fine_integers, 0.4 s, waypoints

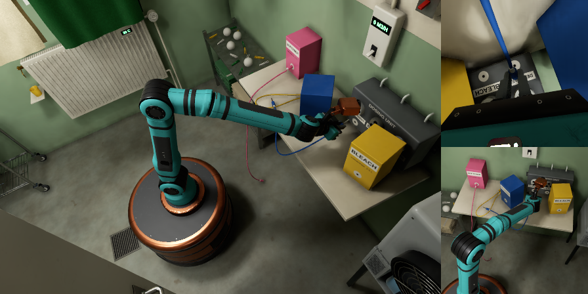R 869 -84 888, 79 29 -54, -27 96 12, 14. Base. Camera 434 -787 1888, -6 59 -80, 97 -15 -19
86904,-8418,88767,-2255,21480,2889,1424,0,0,0

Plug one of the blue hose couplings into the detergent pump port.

87118,-8320,88627,-2262,21528,2905,68,20,8,2
